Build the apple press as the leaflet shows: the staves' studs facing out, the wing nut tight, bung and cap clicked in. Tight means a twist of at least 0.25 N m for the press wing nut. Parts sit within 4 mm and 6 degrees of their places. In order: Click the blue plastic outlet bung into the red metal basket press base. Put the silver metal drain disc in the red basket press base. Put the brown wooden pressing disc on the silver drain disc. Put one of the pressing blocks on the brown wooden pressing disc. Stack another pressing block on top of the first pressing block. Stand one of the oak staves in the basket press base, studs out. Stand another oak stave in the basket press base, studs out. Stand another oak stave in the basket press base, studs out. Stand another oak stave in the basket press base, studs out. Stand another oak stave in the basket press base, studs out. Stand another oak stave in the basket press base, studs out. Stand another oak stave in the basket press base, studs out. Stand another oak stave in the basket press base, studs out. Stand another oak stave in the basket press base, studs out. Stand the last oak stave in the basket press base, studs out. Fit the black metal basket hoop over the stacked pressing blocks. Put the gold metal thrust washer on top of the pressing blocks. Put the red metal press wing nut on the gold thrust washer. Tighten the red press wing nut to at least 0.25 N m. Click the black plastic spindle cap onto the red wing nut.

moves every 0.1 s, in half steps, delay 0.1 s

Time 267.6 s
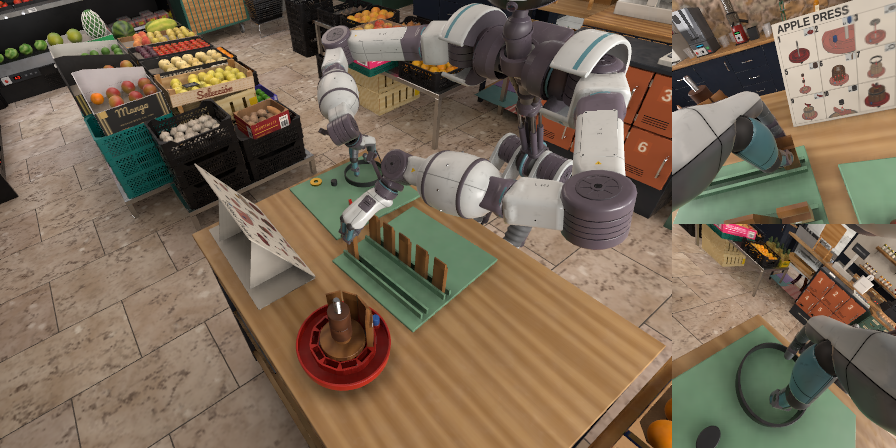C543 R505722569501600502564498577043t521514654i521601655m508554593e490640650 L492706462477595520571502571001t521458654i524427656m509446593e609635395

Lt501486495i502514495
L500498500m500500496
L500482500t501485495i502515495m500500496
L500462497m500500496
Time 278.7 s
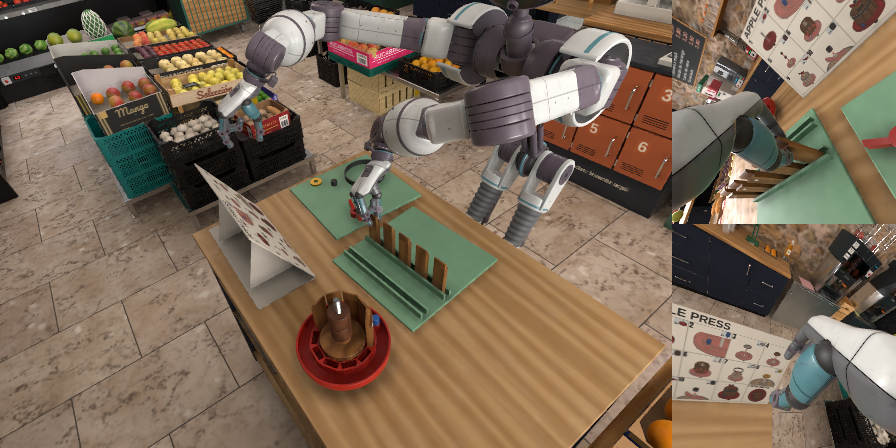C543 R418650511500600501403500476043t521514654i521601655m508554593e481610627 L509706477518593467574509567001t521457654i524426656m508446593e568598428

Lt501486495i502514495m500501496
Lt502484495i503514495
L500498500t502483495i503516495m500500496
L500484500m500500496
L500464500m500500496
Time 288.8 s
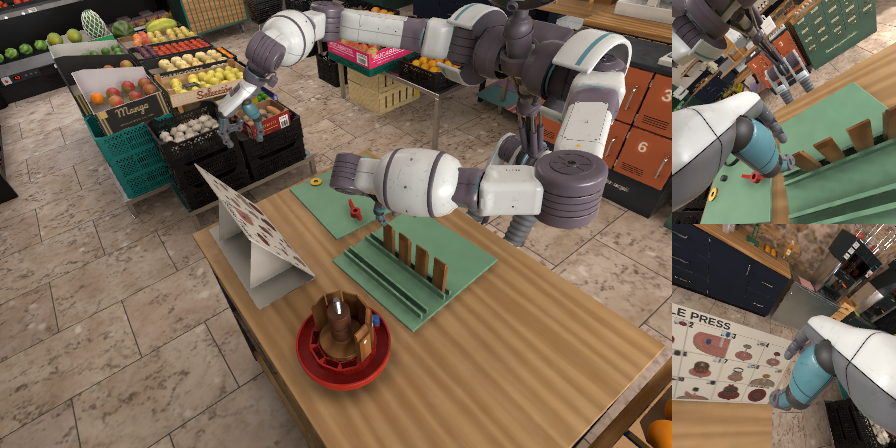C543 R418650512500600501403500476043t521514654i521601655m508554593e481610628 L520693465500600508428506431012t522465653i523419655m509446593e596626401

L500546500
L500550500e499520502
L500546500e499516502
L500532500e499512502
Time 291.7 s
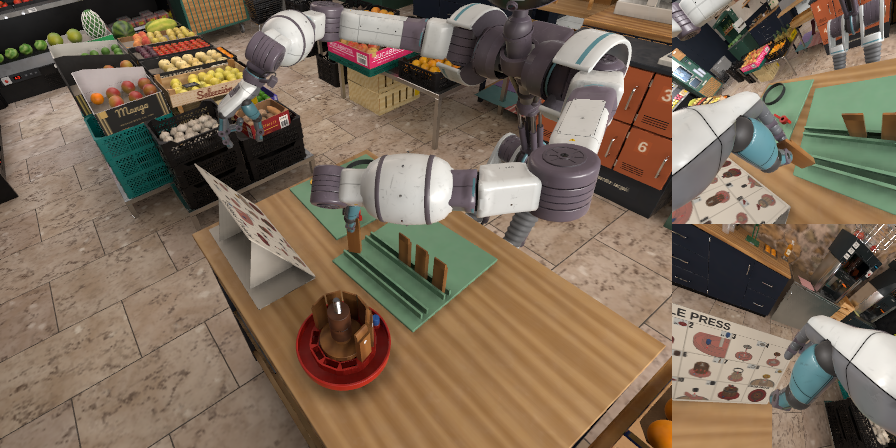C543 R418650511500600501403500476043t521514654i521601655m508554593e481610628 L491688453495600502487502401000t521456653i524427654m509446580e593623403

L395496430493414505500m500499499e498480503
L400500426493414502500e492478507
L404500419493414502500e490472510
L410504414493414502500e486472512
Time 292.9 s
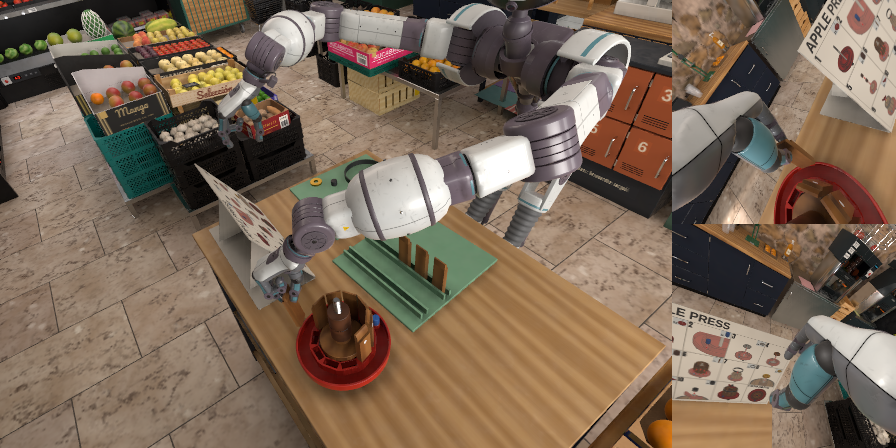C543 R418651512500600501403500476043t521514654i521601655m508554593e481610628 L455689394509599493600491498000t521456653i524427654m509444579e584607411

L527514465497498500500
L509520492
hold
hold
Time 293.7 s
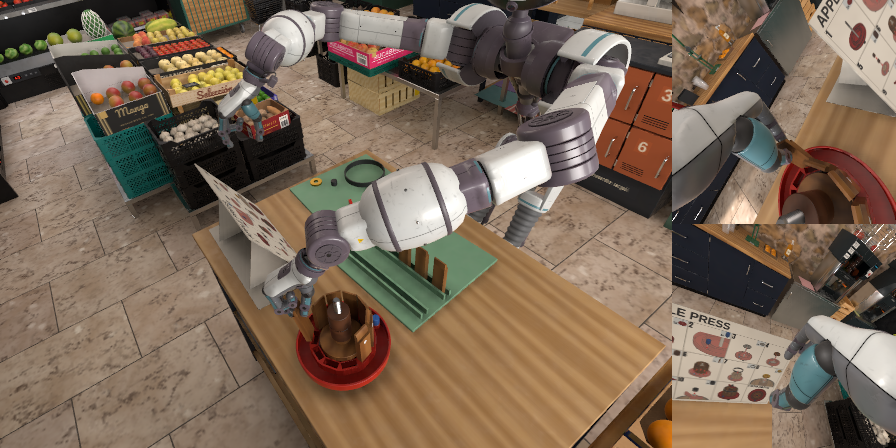C543 R418650512500600501403500476043t521514654i521601655m508554593e481610628 L460691388509599492600491500000t521456653i524427654m509444579e589607407

L503502500
L508502499
L512500497
L512498497
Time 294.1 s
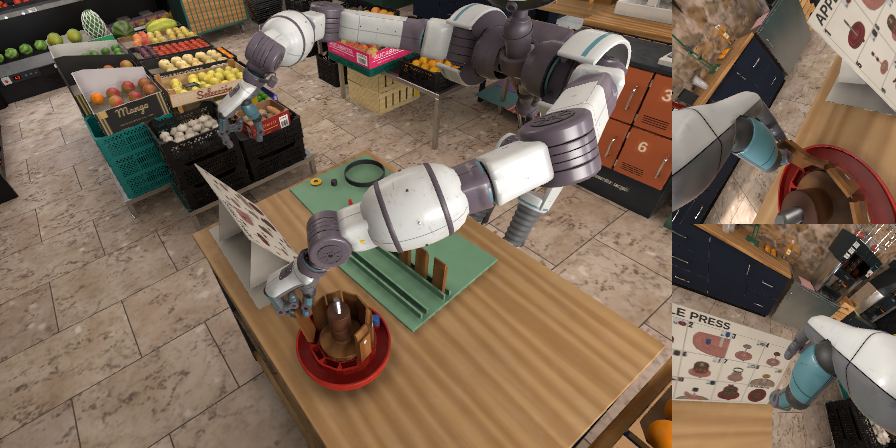C543 R418651512500600501403500476043t521514654i521601655m508554593e481610628 L461692388509599492600491500000t521456653i524427654m509444579e590607407

L508504499502500501500t503486496i502513496
L504508501
L500512500
L498510499
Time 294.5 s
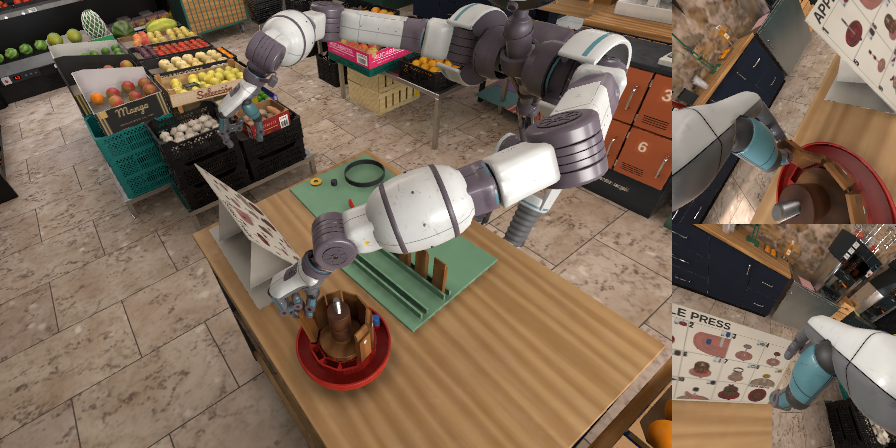C543 R418650512500600501403500476043t521514654i521601655m508554593e481610628 L462693387508599493600492500000t521456653i524427655m509444579e592607405

L500510500
L500510500
L503510500498500499500
L503510500500500497500
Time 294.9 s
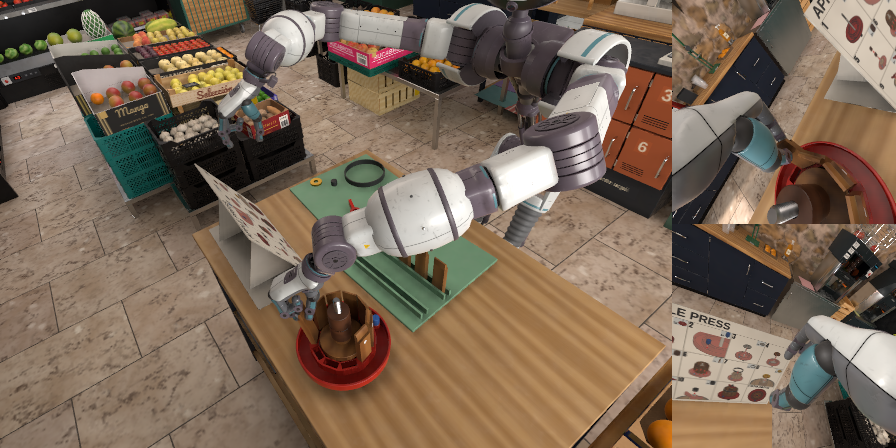C543 R418650512500600501403500476043t521514654i521601655m508554593e481610628 L462695387508599493600492500000t521456653i524427655m509444579e592608405

L504506501501500493500
L506506499500500490500
L507504501499500489500e483494512
L508506499499500489500
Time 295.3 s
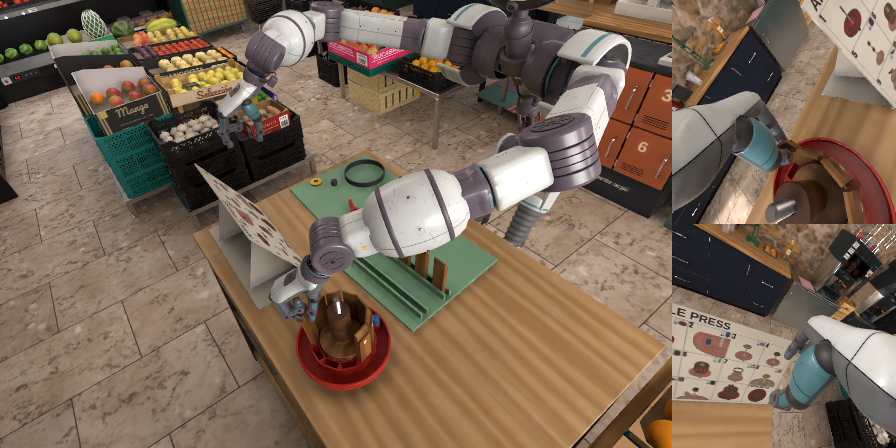C543 R418650512500600501403500476043t521514654i521601655m508554593e481610628 L463696387513599492599487500000t521456653i524427655m509444579e590609406

L507506501500500490500
L506510499499500492500
L505510497501500493500
L504510498501500493500
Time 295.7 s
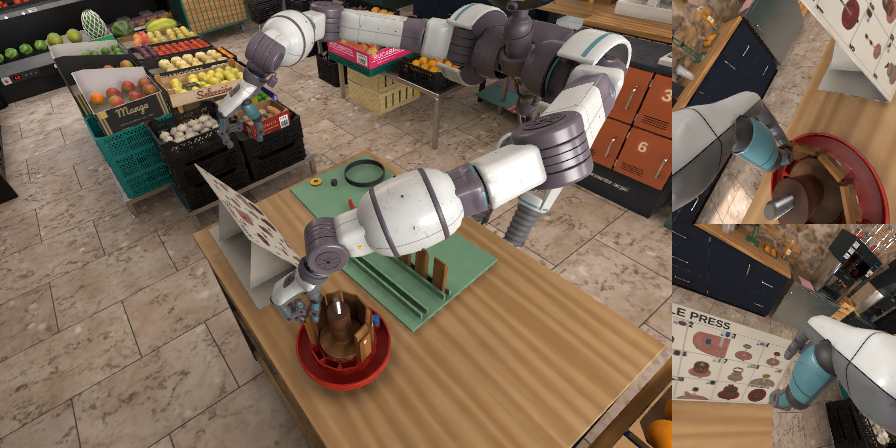C543 R418650512500600501403500476043t521514654i521601655m508554593e481610628 L465698387519598492598481500000t522457654i524428654m509444579e588609408

L506512499501500493500
L504510501499500494500
L503506500498500496500
hold
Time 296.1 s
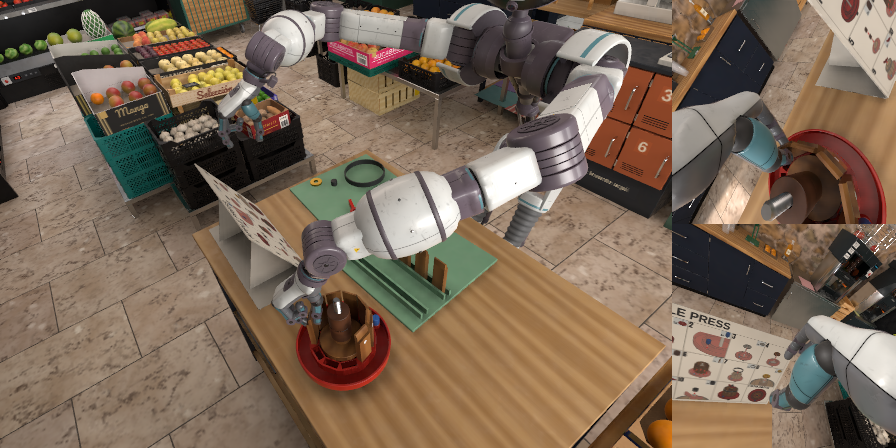C543 R418650512500600501403500476043t521514654i521601655m508554593e481610628 L466700387522597492597478500001t522457654i524428654m509444579e586610409

hold
hold
Lt501492497i501506498
L503500500t499500500i500501500
Lt500501500i500499500
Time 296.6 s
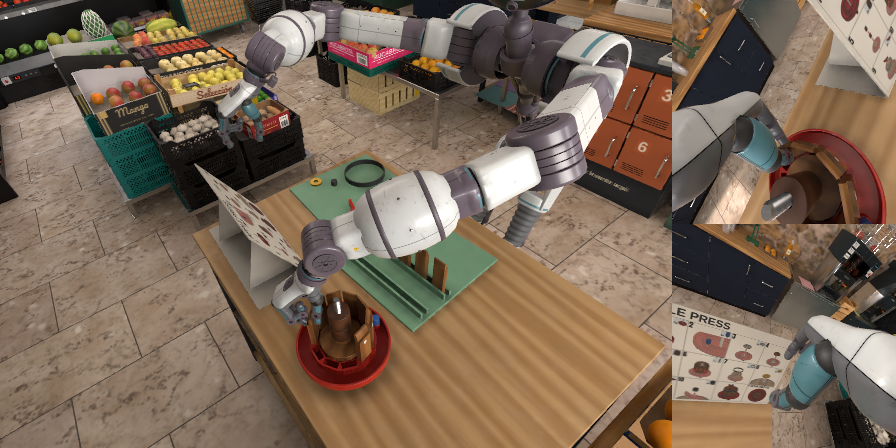C543 R418650512500600501403500476043t521514654i521601655m508554593e481610628 L466700387523597492597477500001t522458654i524428654m509444579e586610409

L500494500i500499500
L500482500t501500500i500499500
L499464502i500499500e503480502
L500434503t500505500i499495500m500500501e509460505
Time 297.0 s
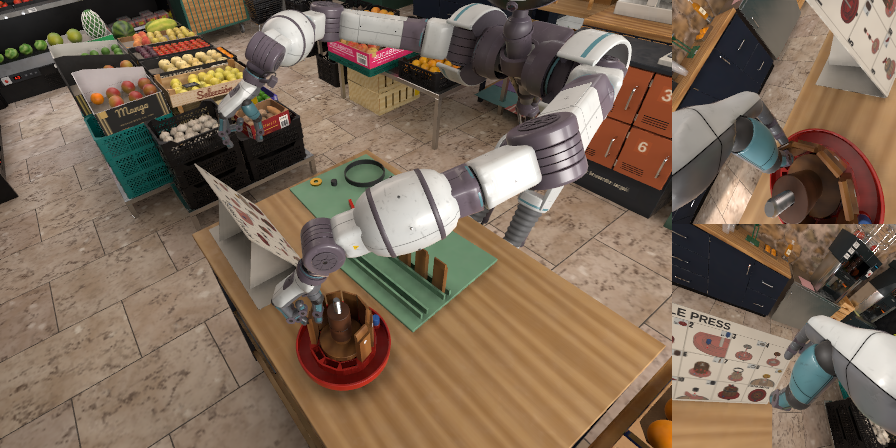C543 R418650511500600501403500476043t521514654i521601655m508554593e481610628 L466697387523597492597477500004t522460654i524425655m509444579e586610409

L504412511500498500500t500508499i499492500m500499504e515446504
L521410532496492505500t500506499m500500506e543434488
L541428558492486507500t500502499i500497500m500504507e564432477
L563450575488480509500i500501500m500502508e581434472
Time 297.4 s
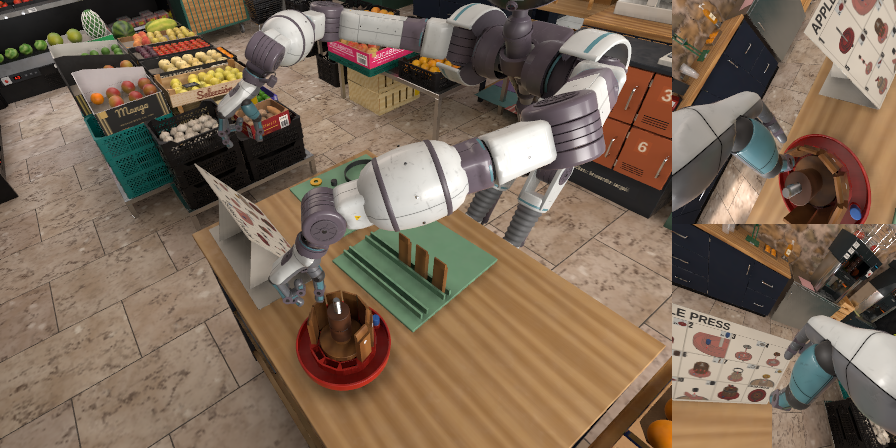C543 R418651512500600501403500476043t521514654i521601655m508554593e481610628 L469681391521597491598479504014t522466653i523418655m509444584e590599409

L576464585484474510500m500499505e585442473
L586484588481472511500i500501500m500498505e573448481
L587494587483472509500m500500503e566470481
L588502585482472506500m500500502e547476489
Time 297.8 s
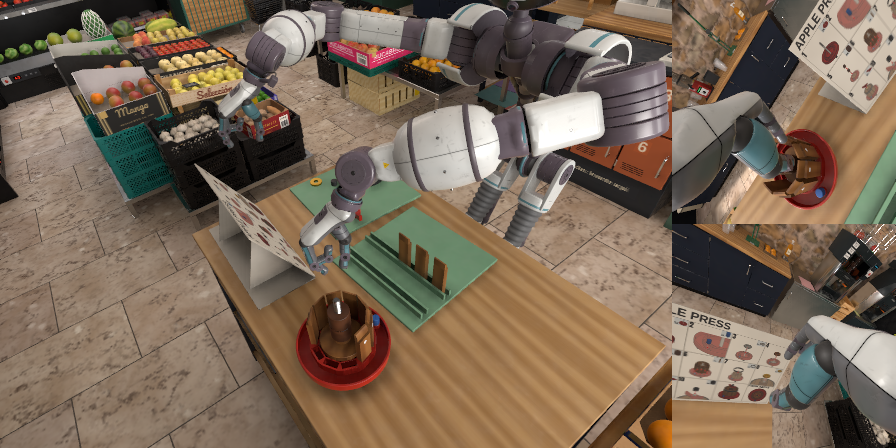C543 R418650511500600501403500476043t521514654i521601655m508554593e481610628 L484675409516597482597488523013t522465653i523419655m509445591e607586404

L591514585481472505500m500500501e526476500
L588514582481472505500e507464513
L591524582480470502500e487468520
L588528582479470501500e467488520
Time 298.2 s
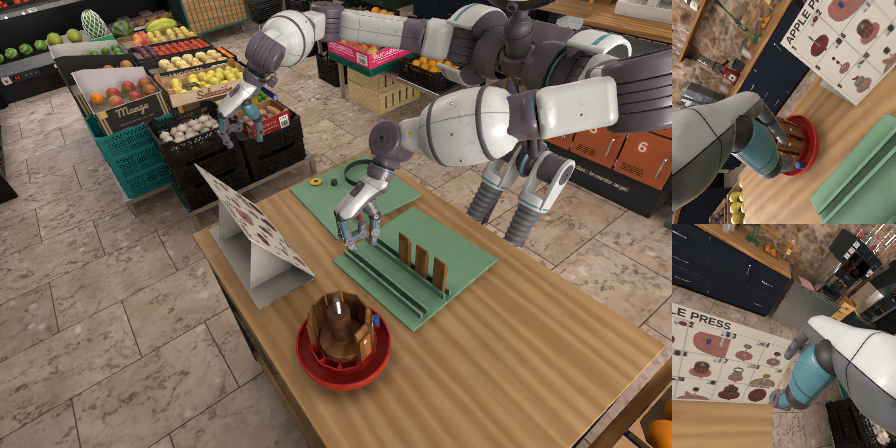C543 R418651511500600501403500476043t521514654i521601655m508554593e481610627 L503677426515595473590498543012t522465653i523419655m509445592e615581403

L587532584480470500500e453514514
L584542584480468497500
L576546581480470497500
L563548572484478498500
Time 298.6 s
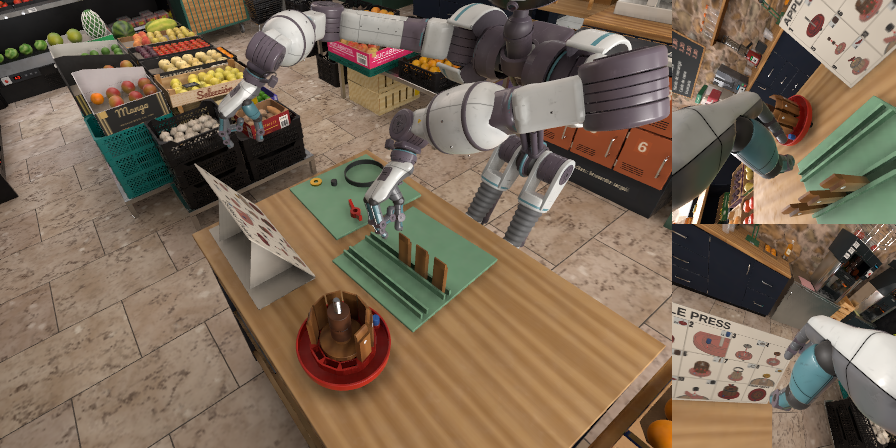C543 R418650511500600501403500476043t521514654i521601655m508554593e481610628 L521683443519591464579508561012t522465653i523419655m509445592e607581406

L547548560491488495500e431520532
L526542535497494495500e451518523
L510534513e470512515
L503524500e485514506
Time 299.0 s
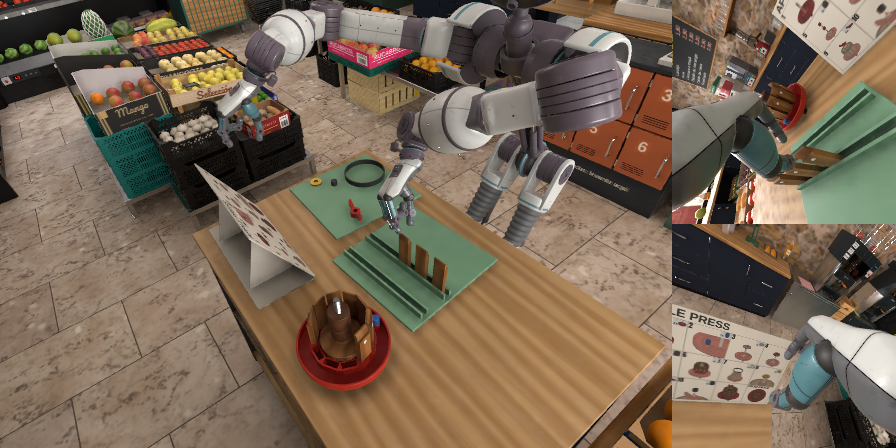C543 R418650512500600501403500476043t521514654i521601655m508554593e481609628 L529691453523589460574511566012t522465653i523419655m509445592e594584412

hold
hold
hold
hold
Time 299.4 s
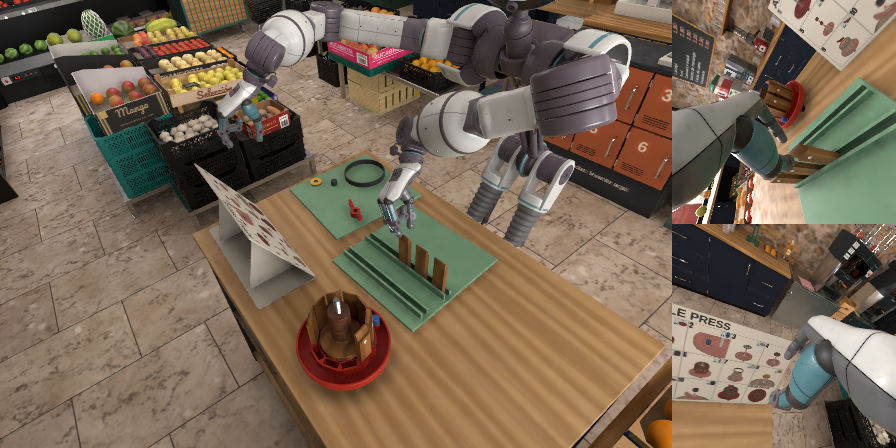C543 R418650511500600501403500476043t521514654i521601655m508554593e481610627 L529694453524589460574510567012t522465653i523419655m509445592e592586412

hold
L500514497498500499500
L500530497
L500546497
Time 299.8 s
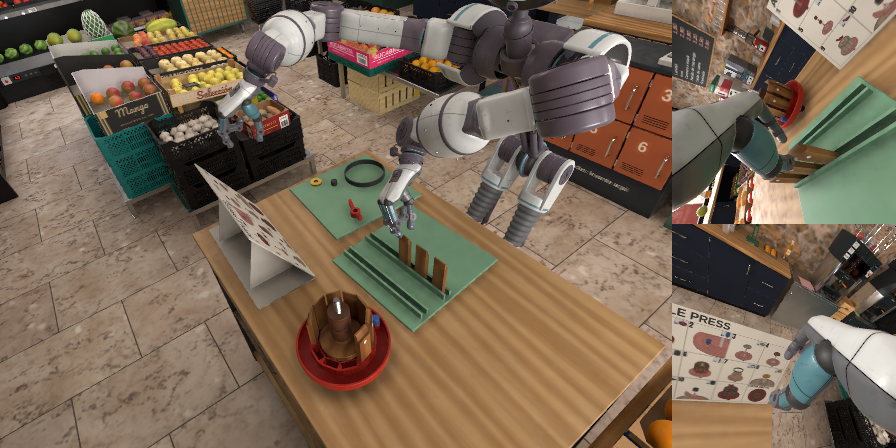C543 R418650512500600501403500476043t521514654i521601655m508554593e481610628 L529695453524588460574510566012t522465653i523419655m509445592e591586413

L498550499
L500544500e481524505
L500532500e486514504
L500516500e493510502
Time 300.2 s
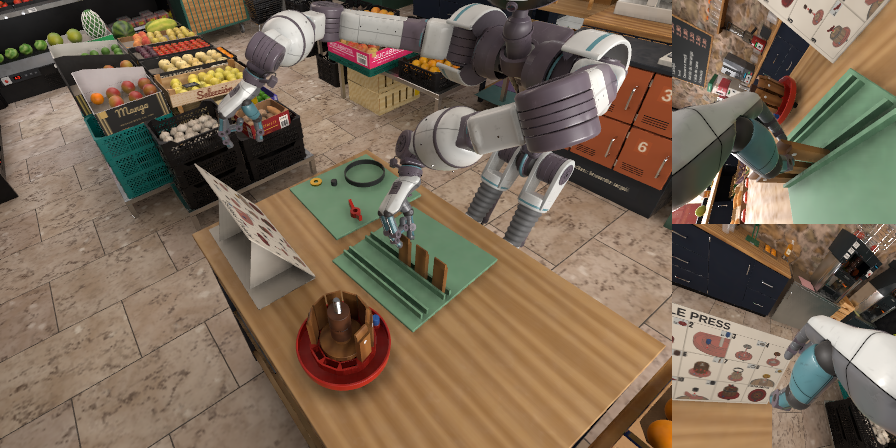C543 R418650511500600501403500476043t521514654i521601655m508554593e481610628 L529704452525588460574510566012t522465653i523419655m509445592e587593413

hold
hold
hold
Li500501500
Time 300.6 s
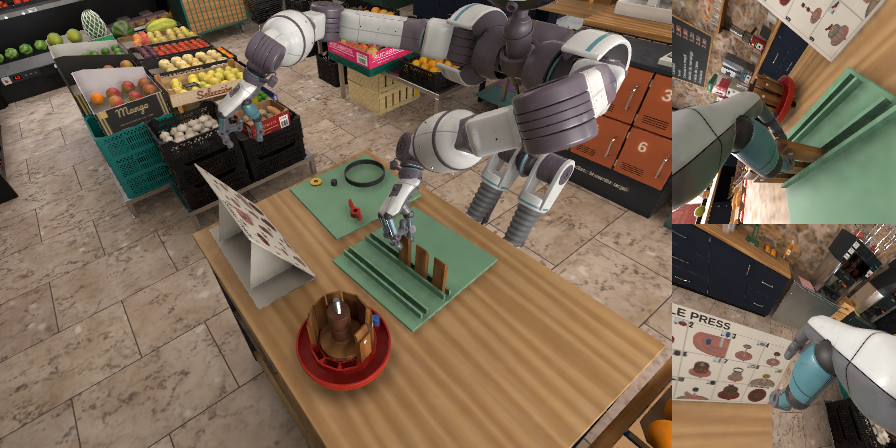C543 R418650512500600501403500476043t521514654i521601655m508554593e481610628 L529706452524588460574510566012t522465653i523419655m509445592e587594413

Lt499496500i500505500
hold
Lt500496500i501505500
Lt500497500i500505500
Lt500497500i500505500
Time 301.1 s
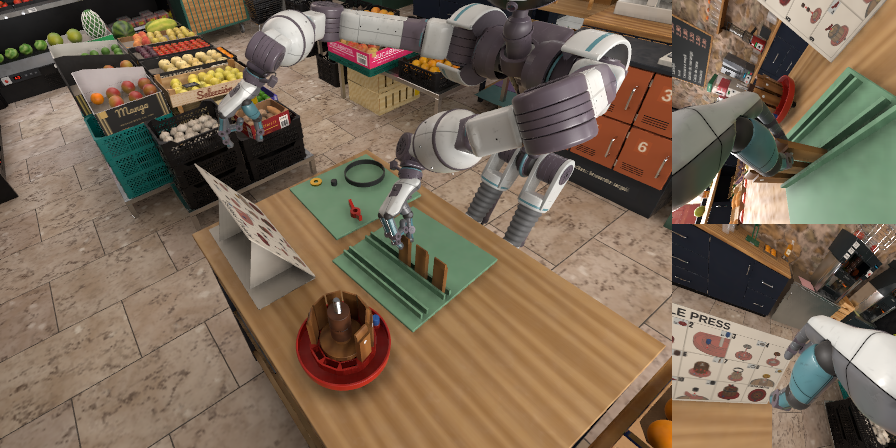C543 R418650512500600501403500476043t521514654i521601655m508554593e481610628 L529706452524588460574510566006t521461653i524424655m509445592e587594413

Lt500497500i500505500
Lt500496500i501505500
Lt501498500i501504499
Lt501492498i501508497m500500497
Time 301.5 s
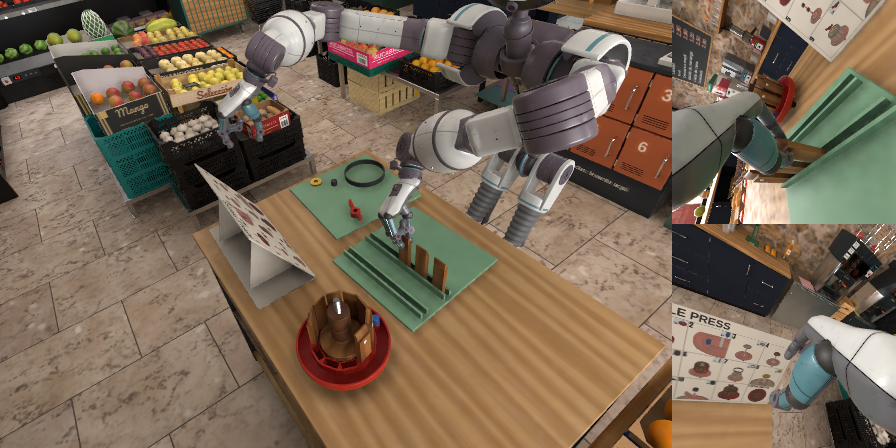C543 R418650512500600501403500476043t521514654i521601655m508554593e481610628 L529706452524588460574510566002t521459653i524428656m509445592e587594413

Lt501487496i502513495m500501496
Lt501486495i502513495
L500496500t502485495i503515495m500500496
L500484500t502486496m500500496
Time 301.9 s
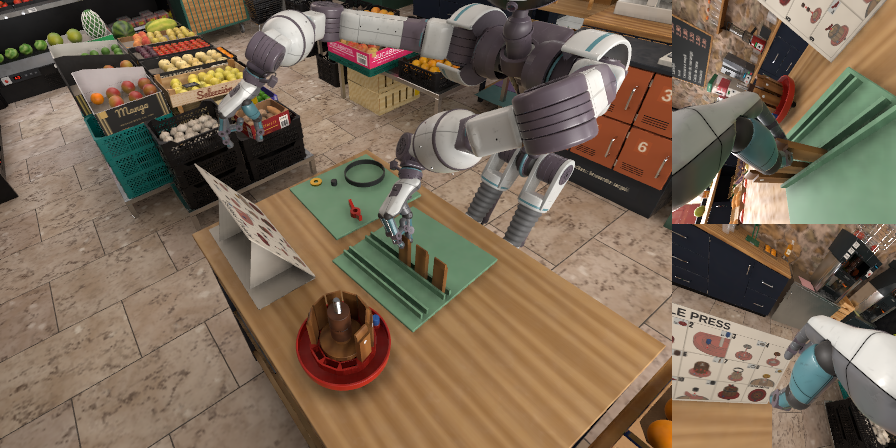C543 R418650511500600501403500476043t521514654i521601655m508554593e481610628 L529706452524588460574510566000t521458653i524429655m509446589e587594413

L500464500i502514495m500500496
L500430500500502500500m500500496e527454501
L500400500500506500500e545434497
L500382500499516502500m500500496e563424494
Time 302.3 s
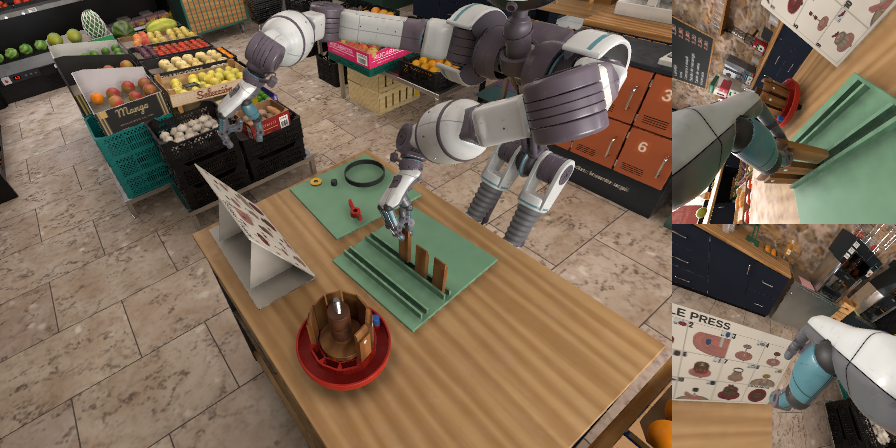C543 R418650511500600501403500476043t521514654i521601655m508554593e481610628 L529696452524588459575510566000t521458653i524430655m509446584e590589412

L500378500499526502500e580424489
L498376496499534502500m500499497e596428484
L493376489499540502500e611438478
L486380482499544502500e620482457
